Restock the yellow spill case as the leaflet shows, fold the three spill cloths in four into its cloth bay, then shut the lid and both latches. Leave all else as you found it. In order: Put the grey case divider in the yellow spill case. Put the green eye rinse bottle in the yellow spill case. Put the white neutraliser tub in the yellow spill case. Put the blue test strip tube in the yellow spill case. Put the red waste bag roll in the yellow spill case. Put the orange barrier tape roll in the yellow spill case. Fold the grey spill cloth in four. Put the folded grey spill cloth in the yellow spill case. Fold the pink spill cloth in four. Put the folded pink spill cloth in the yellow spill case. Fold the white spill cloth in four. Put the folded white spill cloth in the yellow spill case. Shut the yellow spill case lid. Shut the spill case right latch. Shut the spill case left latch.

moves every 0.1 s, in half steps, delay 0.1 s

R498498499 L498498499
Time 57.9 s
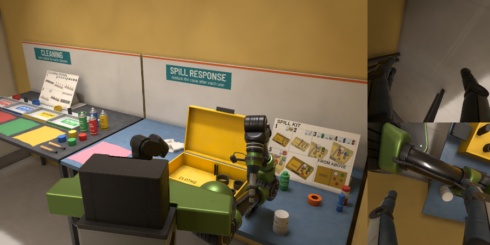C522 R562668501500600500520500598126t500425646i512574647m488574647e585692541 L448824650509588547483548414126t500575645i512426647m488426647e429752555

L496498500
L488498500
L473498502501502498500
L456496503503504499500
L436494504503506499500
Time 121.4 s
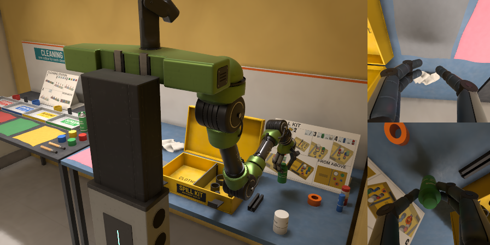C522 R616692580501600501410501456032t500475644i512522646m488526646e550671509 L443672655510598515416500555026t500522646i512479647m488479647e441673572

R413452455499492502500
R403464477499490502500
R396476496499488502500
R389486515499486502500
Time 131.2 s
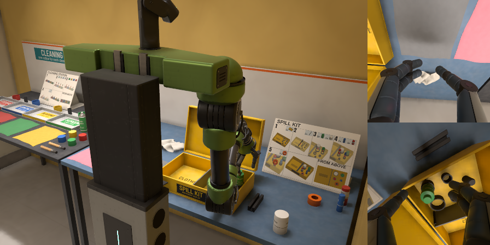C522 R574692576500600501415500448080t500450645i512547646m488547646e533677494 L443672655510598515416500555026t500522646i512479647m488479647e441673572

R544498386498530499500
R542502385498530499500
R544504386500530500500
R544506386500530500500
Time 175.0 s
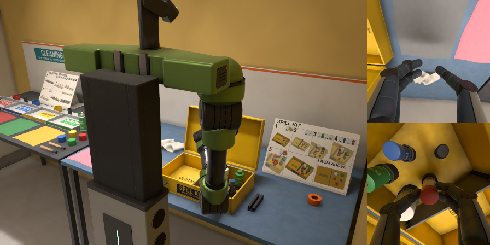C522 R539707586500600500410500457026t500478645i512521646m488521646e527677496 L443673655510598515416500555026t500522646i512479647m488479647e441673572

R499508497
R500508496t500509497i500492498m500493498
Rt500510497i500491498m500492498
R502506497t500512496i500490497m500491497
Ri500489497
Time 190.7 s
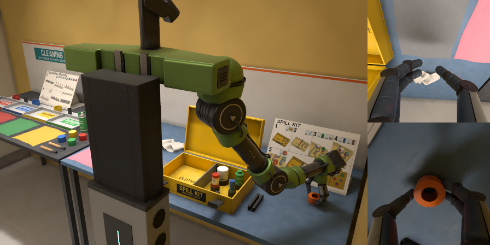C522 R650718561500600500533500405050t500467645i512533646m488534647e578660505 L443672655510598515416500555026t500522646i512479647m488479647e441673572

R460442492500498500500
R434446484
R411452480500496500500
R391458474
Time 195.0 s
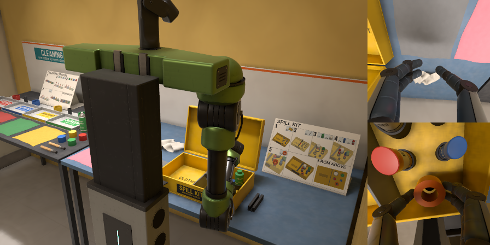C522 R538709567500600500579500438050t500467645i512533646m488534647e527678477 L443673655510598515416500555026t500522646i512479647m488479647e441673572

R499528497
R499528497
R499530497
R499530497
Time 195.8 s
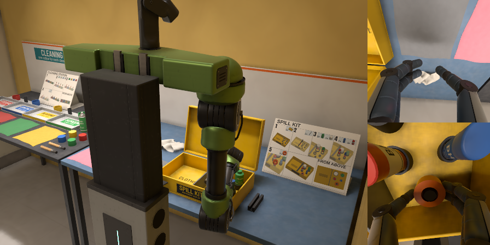C522 R538719566500600500579500438050t500467645i512533646m488534647e526678474 L443673655510598515416500555026t500522646i512479647m488479647e441673572

R501516498
R499510497
R499506497
hold
hold
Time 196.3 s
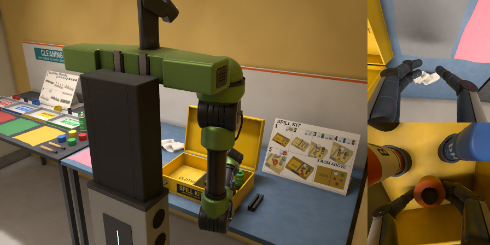C522 R538720567500600500578500438050t500467645i512533646m488534646e526678474 L443673655510598515416500555026t500522646i512479647m488479647e441673572

Rt500509499i500492499m500491499
Rt500503500i500497500m500497500
Rt500499500i500501500m500501500
Rt500498500i500502500m500502500
Rt500497500i500503500m500503500
Rt500496500i500504500m500504500
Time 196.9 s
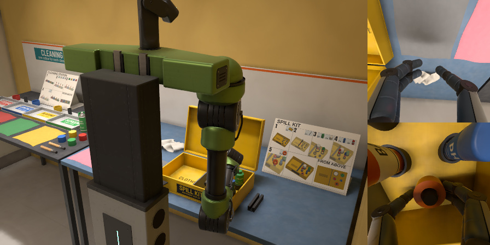C522 R538721567500600500579500438054t500464645i512535646m488536647e526678474 L443673655510598515416500555026t500522646i512479647m488479647e441673572

Rt500493500i500506500m500506500
Rt500495500m500504500
Ri500503500
Rm500501500
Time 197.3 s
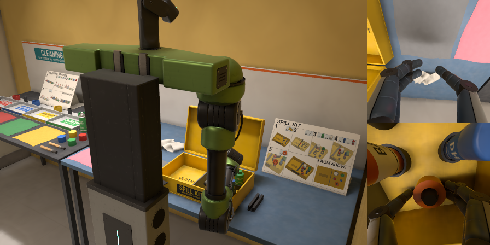C522 R538721566500600500579500438065t500458645i512541646m488541647e526678474 L443673655510598515416500555026t500522646i512479647m488479647e441673572

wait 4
R499492497e501492503 L499490497e501492503
R499480497e501480503 L499478497e501478503
R499462497e501464503 L499460497e501462503
R501444498e501452503 L499444497e501450506
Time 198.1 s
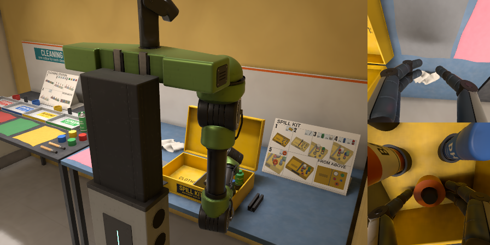C522 R538718566500600500579500438065t500458645i512541646m488541647e526676474 L443670655510598515416500555026t500522646i512479647m488479647e441671572

R501432498e501446506 L499432497e504442509
R501434498e501444506 L499432497e502440508
R498438499e501444503 L501438498e501440506
R498442499e501442503 L501442498e501442503
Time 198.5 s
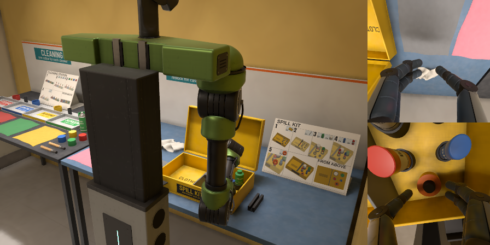C522 R538709566500600500579500438065t500458645i512541646m488541647e526667474 L443660655510598515416500554026t500522646i512479647m488479647e441662573

R499442497e501442503 L501444498e502442501
R499440497e501442503 L499440497e501442503
R499442497e501442503 L499442497e502442501
R499444497e501442503 L499442497e500442500
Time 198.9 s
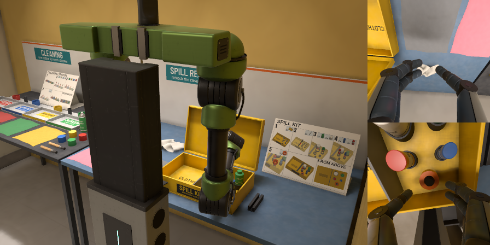C522 R538699566500600500579500438065t500458645i512541646m488541647e526659474 L443651655510598515416500555026t500522646i512479647m488479647e441653573

R499444497e501442503 L499442497e502442501
R501444498e501442503 L499442497e500442500
R501450498e500442500 L499450497e500444496
R501464498e500452500 L499462497e500454493
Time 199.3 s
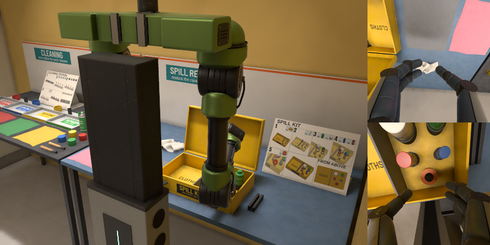C522 R538691567500600500579500438065t500458645i512541646m488541647e526650474 L443643655510598515416500555026t500522646i512479647m488479647e441644573

R499480497
hold
hold
hold
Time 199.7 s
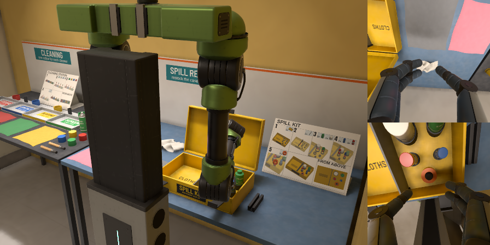C522 R538689566500600500579500438065t500458645i512541646m488541647e526646474 L443640655510598515416500555026t500522646i512479647m488479647e441641572

hold
B500503500
B500508500
B499514500
B498520500
B498526500
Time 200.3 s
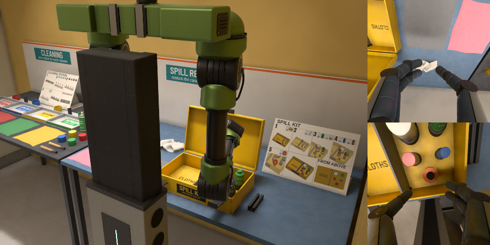C522 R535689568500600500579500438065t500458645i512541646m488541647e521646476 L441640656509598515416500555026t500522646i512479647m488479647e436641574

B498532500
B498538500
B497543500
B497548500
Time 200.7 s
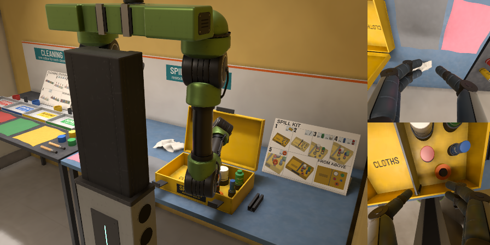C522 R523689575500600500579500438065t500458645i512541646m488541647e508646484 L428640663509598515416500555026t500522646i512479647m488479647e423641582

B497552500
L497500498 B497556500
B496560500
B496563500
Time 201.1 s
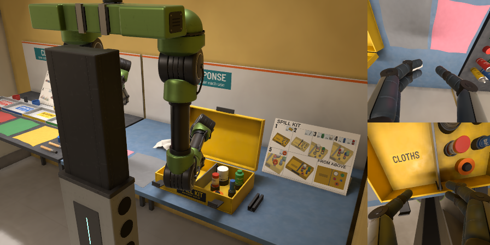C522 R503689586500600500579500438065t500458645i512541646m488541647e488646495 L409640674510598515416500554026t500522646i512479647m488479647e403641593

B496566500
B496568500
B496569500
B495570500
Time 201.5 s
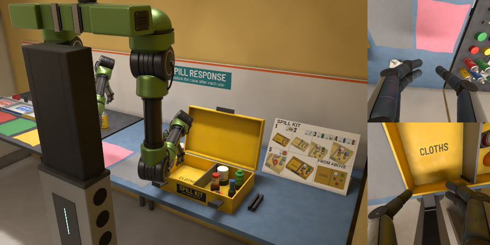C522 R479689600500600500579500438065t500458645i512541646m488541647e464646509 L385640688510598515416500555026t500522646i512479647m488479647e379641607

B495571500
B495571500
B496570500
B496569500
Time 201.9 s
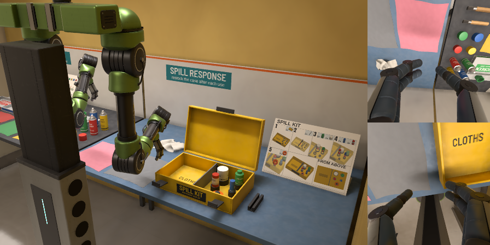C522 R454689614500600500579500438065t500458645i512541646m488541647e438646524 L359640703510598515416500555026t500522646i512479647m488479647e354641621

B496568500
B496565500
B496562500
B496559500
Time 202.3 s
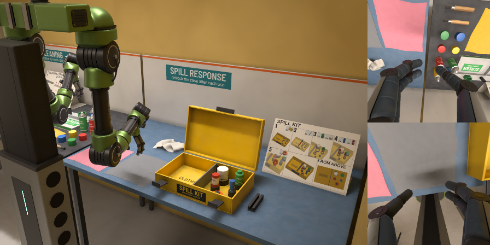C522 R429689628500600500579500438065t500458645i512541646m488541647e415646537 L335640717510598515416500555026t500522646i512479647m488479647e330641635

B496555500
B497551500
B497546501
B498541500
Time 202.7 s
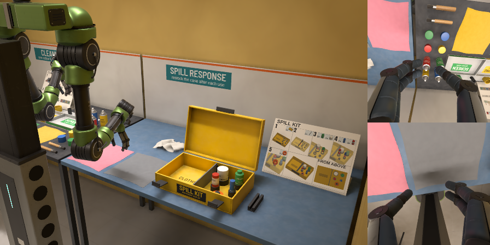C522 R410689639500600500579500438065t500458645i512541646m488541647e396646548 L315640727510598515416500555026t500522646i512479647m488479647e311641645

B498536500
B498531500
B498525500
B499518500
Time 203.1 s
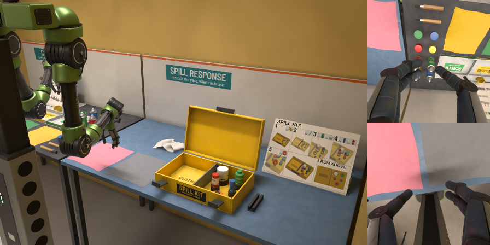C522 R397689647500600500579500438065t500458645i512541646m488541647e384646554 L302640735510598515416500554026t500522646i512479647m488479647e300641652

B499512500
B500506500
hold
hold
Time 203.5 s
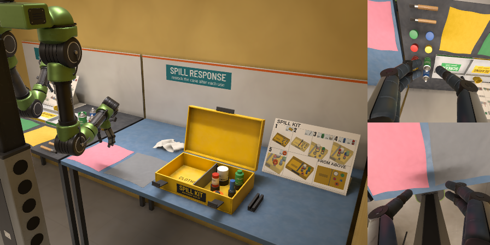C522 R393689648500600500579500438065t500458645i512541646m488541647e382646556 L299640737510598515416500554026t500522646i512479647m488479647e297641654

hold
hold
hold
R500500500t500506500i500494500m500494500 L504500500502498497500t500505500i500494500m500494500
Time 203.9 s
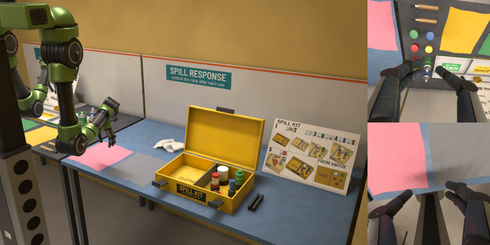C522 R394689648500600500579500438065t500458645i512541646m488541647e382646556 L299640737510598515416500554026t500522646i512479647m488479647e297641654

R504502500t500501500i500499500m500499500 L517502503504496493500t500508500i500491500m500491500
R512504503t500505500i500496500m500496500 L537504509509490486500
R518506505i500497500m500497500 L555508514511486479500
R522508507t500505500i500495500m500495500 L572510517516482470500
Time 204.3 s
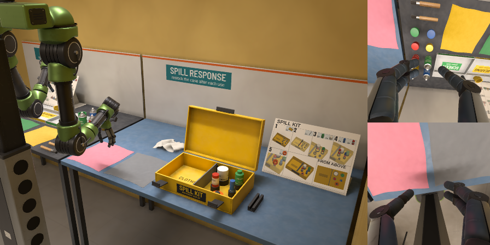C522 R395689649500600500579500438059t500462645i512538646m488538647e382646557 L302641738513598518415502552041t500530646i512471647m488471647e297641653

R525508509498498499500t500505500i500495500m500495500 L583512519518478464500
R526508512t500505500i500495500m500495500 L587512519519474462500
R526508512t500501500i500499500m500499500 L590510519518472460500
R529510511501498498500t500506499i500496499m500495499 L589508516517472459500
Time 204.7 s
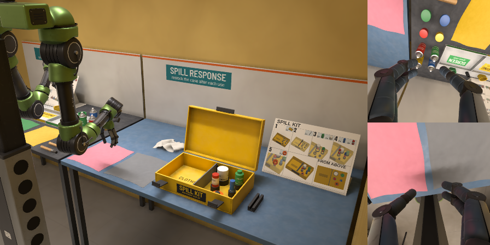C522 R398691651501600499579499439048t500467645i512532646m488532647e383646560 L315643742527592529410513542043t500530646i512470647m488470647e299641651

R529510511t500502500i500498500m500498500 L587506515515472457500
R530510509501498498500t500504500i500497500m500496500 L584504513512472458500
R529508511t500499501i500499501m500500501 L583504510511470457500
R530508509498498499500 L578504507508470458500
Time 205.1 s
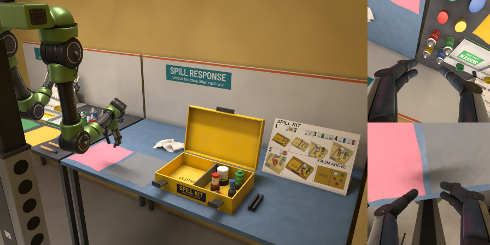C522 R403692653501600500580499439042t500471645i512530646m488529647e384646563 L329644745541581541410531530043t500530646i512470647m488470647e300642649

R528508508m500501500 L576504503506470457500
R528508508 L572504503505468458500
R528508508 L568504500502468459500
R528506508500498500500 L565504498502468459500
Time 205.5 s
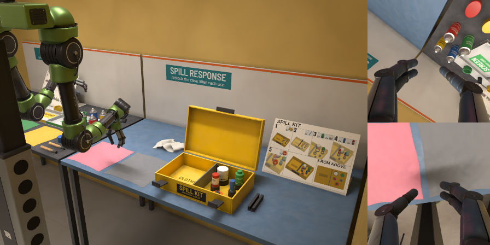C522 R407694654501600499580498440043t500469646i512530647m488530647e385646566 L341644746550569552415550516043t500530646i512470647m488470647e301643646

R530506509 L563504495500468460500
R531506508501498498500 L558506494497466460500
R529508506 L556506493497466460500
R529506506 L551508490494466461500
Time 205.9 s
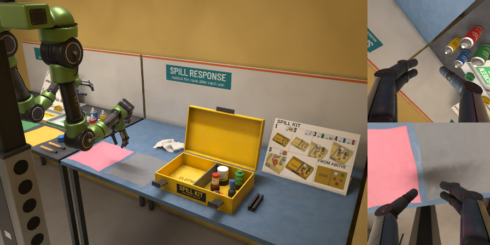C522 R412695656501600499581498441044t500469646i512530647m488530647e387646569 L351645746554558561426567502043t500530646i512470647m488470647e302643644

R529506506500498500500 L548510488493466462500
R530504505 L546512484490466463500
R530506505 L543514484490464463500
R530506505500498500500 L541516481487464464500
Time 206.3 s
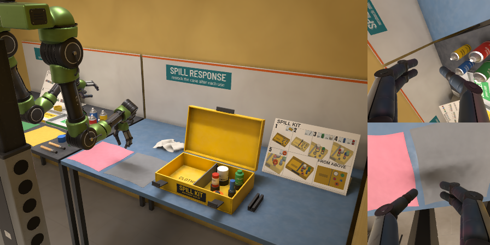C522 R417696657501600499581498441044t500469646i512530647m488530647e389645572 L359647745553550569442580487043t500530646i512470647m488470647e302644641

R530504505 L537518479486464465500
R528504504 L534520476484464466500
R528504504 L530522474484464466500
R528504504500498500500 L529524473483464468500
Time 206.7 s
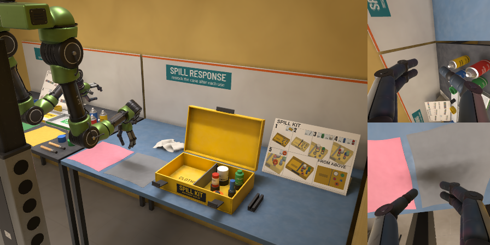C522 R421697658501600499581498442044t500469646i512530647m488530647e391645574 L365649742547546575462588471043t500530646i512470647m488470647e302644639

R528504504 L526526469481462469500
R528504504 L530530467479462470500
R527504503 L529530466479464473500
L522524473484474480500
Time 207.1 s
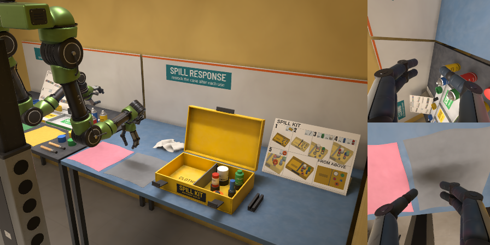C522 R426698659501600499582498443044t500469646i512530647m488530647e393644577 L369654738539546580484588456043t500530646i512470647m488470647e302644637

R510500499
hold
hold
hold
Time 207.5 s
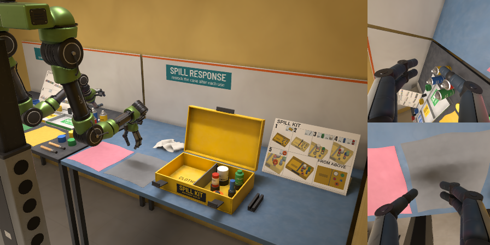C522 R428698659501600499582498443044t500469646i512530647m488530647e394644578 L371656736535548580494587450043t500530646i512470647m488470647e302644636

hold
R506500502500498500500 L519510486495490490500
R513500501 L537522471487478483500
R521502501 L556534457481470474500
R523502501 L564540448477466473500
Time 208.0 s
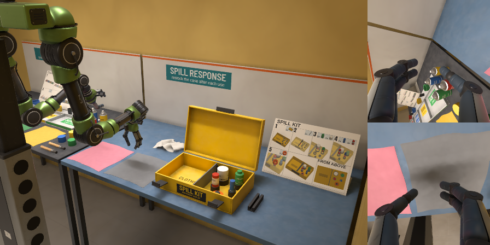C522 R429698659501600499582498443044t500469646i512530647m488530647e395644579 L374658733533549581502585447043t500530646i512470647m488470647e303644636

R523502501 L565546442475464472500
R523502501500498500500 L566548437472464473500
R523500501 L563550431471464475500
R522500499 L560550424470464476500
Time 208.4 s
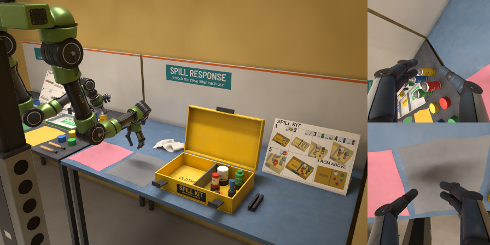C522 R433699660501600499583498444044t500469646i512530647m488530647e397643580 L384666725524556579525575439043t500530646i512470647m488470647e305644635

R522500499 L556552419469466478500
R522500499502500501500 L554552414468466480500
R522502499 L552554410467466481500
R519502500502498501500 L550552406466466483500
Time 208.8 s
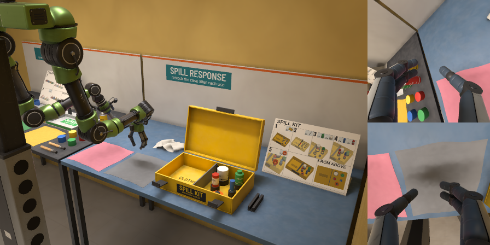C522 R437699660501600499583499444044t500469646i512530647m488530647e399643582 L393674713517566573545561435043t500530646i512470647m488470647e307644634

R519500500 L546554401463466484500
R521500501 L543552397462466485500
R522500499 L539552392462466485500
R520500498 L537552389463466488500
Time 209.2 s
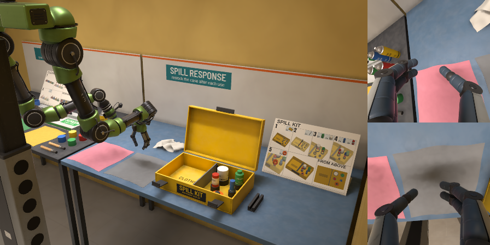C522 R440700660500600500583500445044t500469646i512530647m488530647e401642583 L401683697510578562561544434043t500530646i512470647m488470647e310644632

R520502498 L538552384461468490500
R519506500502498501500 L540552384462472493500
R519512503 L546552382464478494500
R518516505 L550552383465482495500
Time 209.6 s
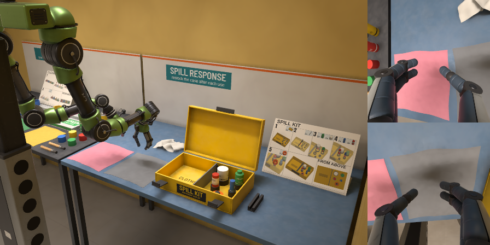C522 R443700660500600500584500445044t500469646i512530647m488530647e403641585 L407691680505588546574528439043t500530646i512470647m488470647e312643631

R517522506 L554552380464488496500
R515526507 L555552379464490496500
R515528507 L551552374466492498500
R515530507 L551550371466492498500
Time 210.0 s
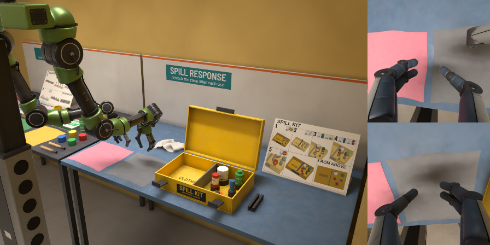C522 R446704661500600500584501446044t500469646i512530647m488530647e405640587 L416700661504595530579516441043t500530646i512470647m488470647e317642630

R516530505 L543548369467492500500
R514530504 L538544368467492500500
R514528504 L531540375470492502500
R511524505 L525534388472492503500
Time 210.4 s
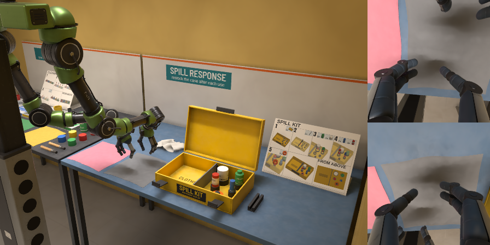C522 R449709662500600500584500446044t500469646i512530647m488530647e407639589 L423708640502599513582506443043t500530646i512470647m488470647e323640628

R508518503 L518526412477494502500
R503512502 L509518437485494502500
R502506501 L503510462490496501500
hold
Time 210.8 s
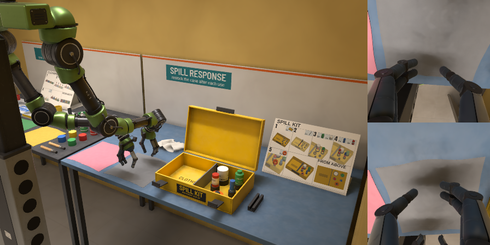C522 R451712663500600500584501446044t500469646i512530647m488530647e409638590 L426712627500600502584501445043t500530646i512470647m488470647e327639626

hold
hold
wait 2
R497504498 L498504499
R498512499 L498512499
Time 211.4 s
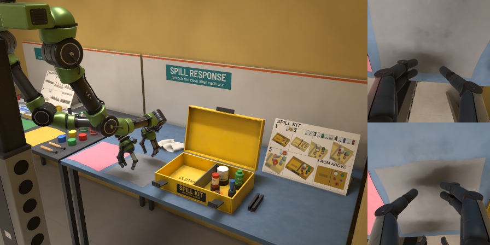C522 R451712663500600500584500446044t500469646i512530647m488530647e409638590 L426712625500600500584500446043t500530646i512470647m488470647e327639626

R499522497 L501522498
R501530498 L501530498
R501536498 L503536499
R501538498 L501538498
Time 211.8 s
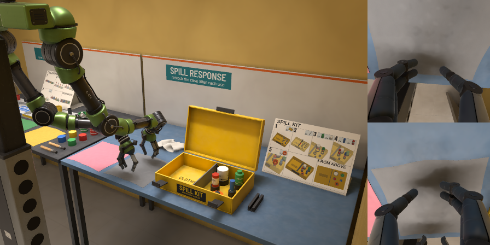C522 R451716663500600500584500446044t500469646i512530647m488530647e410638591 L427716625500600500584500446043t500530646i512470647m488470647e329638626

R499534497 L501536498
R499530497 L499530497
R498524496 L499524497
R498518499 L498518499
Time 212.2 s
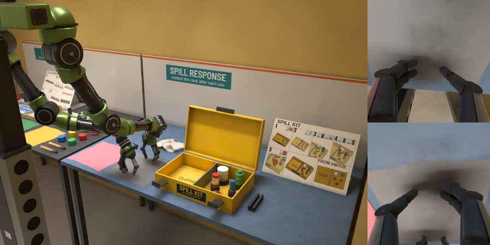C522 R452722662500600500584500446044t500469646i512530647m488530647e411637593 L427722625500600500584500446043t500530646i512470647m488470647e331637626

R498514499 L498514499
L496510500
R497504501
L496504500t500501500
